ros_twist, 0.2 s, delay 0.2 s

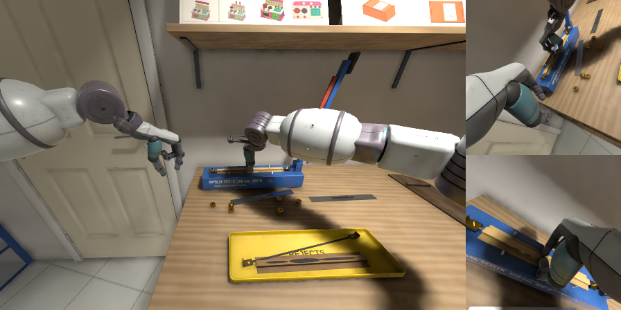R 875 96 79, -1 -3 -100, 97 23 -2, 0, tips 25 43 134, 27 72 135, 9 56 79. L 654 337 179, 0 0 -100, -91 43 0, 14, tips 21 -34 153, 23 -83 154, 8 -54 93. Base. Head 14 26. Camera 265 22 447, 87 22 -44, 24 -97 0

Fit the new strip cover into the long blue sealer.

right_twist: {linear: {x: 0.000, y: 0.000, z: 0.000}, angular: {x: 0.00, y: 0.00, z: 0.00}}
right_gripper: {position: 0.000}
right_thumb: {thumb_x: -0.001, thumb_y: -0.008, thumb_z: 0.003}
right_index: {index_x: 0.000, index_y: 0.009, index_z: 0.003}
right_middle: {middle_x: 0.000, middle_y: 0.000, middle_z: 0.000}
left_twist: {linear: {x: 0.000, y: 0.000, z: 0.000}, angular: {x: 0.00, y: 0.00, z: 0.00}}
left_gripper: {position: 0.014}
left_thumb: {thumb_x: 0.000, thumb_y: 0.000, thumb_z: 0.000}
left_index: {index_x: 0.000, index_y: 0.000, index_z: 0.000}
left_middle: {middle_x: 0.000, middle_y: 0.000, middle_z: 0.000}
cmd_vel: {linear: {x: 0.000, y: 0.000}, angular: {z: 0.00}}
head: {pan: 0.00, tilt: 0.00}
